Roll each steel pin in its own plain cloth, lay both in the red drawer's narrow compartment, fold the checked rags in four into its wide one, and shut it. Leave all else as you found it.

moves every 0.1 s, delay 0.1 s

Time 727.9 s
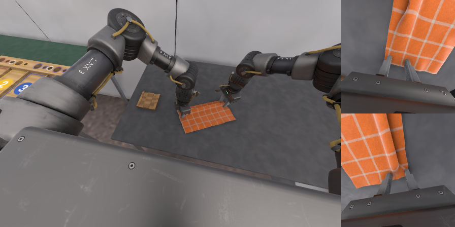C560 R582650356500600501472499596036e607547310 L515650336500600501528501404036e466546343 E512560

R499504503 L499505504
R500504503500500500504 L499504503500500500504
R500504504 L499504504
R500504503 L499504503
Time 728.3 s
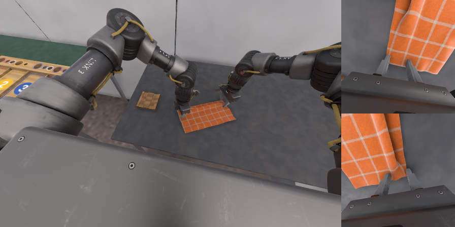C560 R582650357500600501472499596044e606547310 L515650337500600501528501404044e465546343 E512560

hold
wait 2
R500502501 L500503502
R500500501 L500500502
R500496501 L500497502
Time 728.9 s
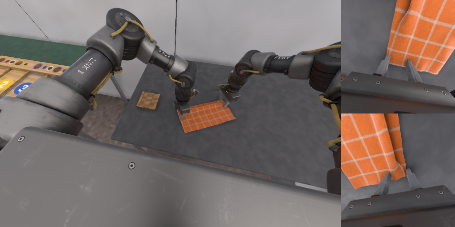C560 R582650357500600501472499596044e606547310 L514650337500600501528501404044e464545343 E512560

R500492501500500500503 L500493500501501500503
R500486498 L500487499500501500500e500487499
R501482495500500500506 L500482498499500500507
R502481493 L500481499
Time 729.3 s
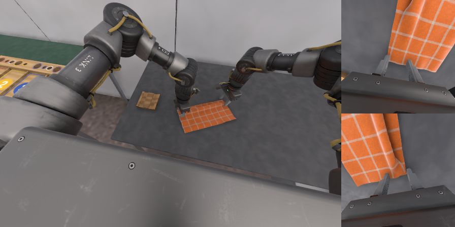C560 R582645356500600501472499596050e607543309 L514645337500600501527501404051e464541343 E512560

R502483491500501501500 L501482499499501500500
R500488489499507500500 L502488499499507500500
R498493488499514500504 L504493500500514500503
R496495485500518500500e508496495 L506497501500518500500
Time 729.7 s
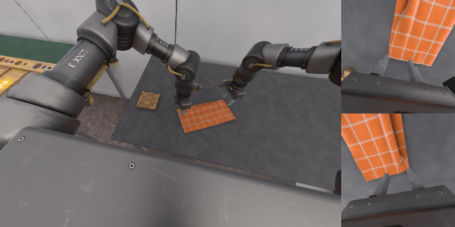C560 R582640352500600501481500598054e611540307 L515640337500600500519500402054e464537342 E512560

R495497482500519500500 L508497503500519500500
R494497479500519500500 L511497503500519500500
R493498478500519501503 L513498503500519500503
R493498477500519501500 L514498504500519500500
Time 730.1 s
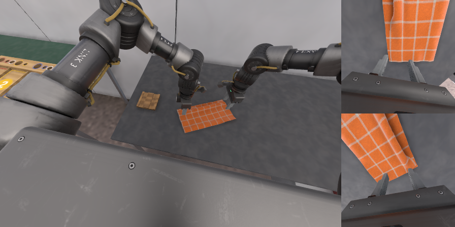C560 R580639345500600501506499600057e615540304 L519639338500600500494500400057e468535341 E512560

R493499477500519500500 L516498505500519500500e516494493
R492499477499519500500 L516498505500519500500e518495492
R492499478499519500503 L516499505500519500503e517495492
R492499479500519500500 L516499505500519499500e515498493
